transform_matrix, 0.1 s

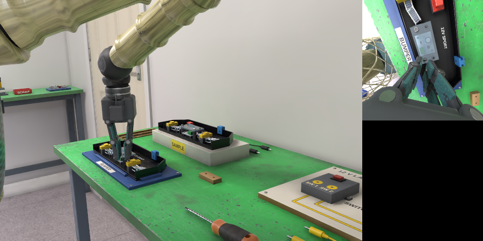R 474 14 58, 0 0 -100, 84 -54 0, 14. Camera 107 -867 350, 52 83 -22, 84 -54 -4
matrix: 0.537 0.843 0.002 0.474 0.843 -0.537 0.004 0.014 0.004 0.000 -1.000 0.058; gripper: 0.014

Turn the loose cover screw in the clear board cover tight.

matrix: 0.391 0.920 0.001 0.476 0.920 -0.391 0.004 0.013 0.004 0.000 -1.000 0.058; gripper: 0.000
